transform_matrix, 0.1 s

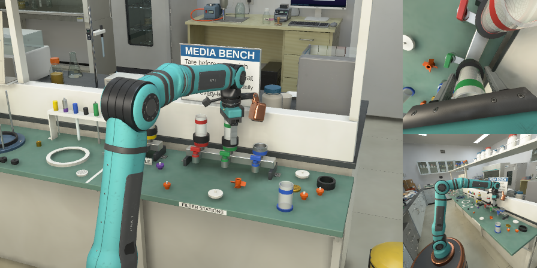R 751 -127 122, 0 0 -100, 84 54 0, 66. Camera -781 -561 796, 87 31 -38, 33 -94 -1
matrix: -0.540 0.842 -0.002 0.751 0.842 0.540 0.000 -0.127 0.001 -0.002 -1.000 0.122; gripper: 0.066

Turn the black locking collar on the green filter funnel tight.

matrix: -0.082 0.997 -0.003 0.752 0.997 0.082 0.002 -0.127 0.002 -0.003 -1.000 0.122; gripper: 0.030
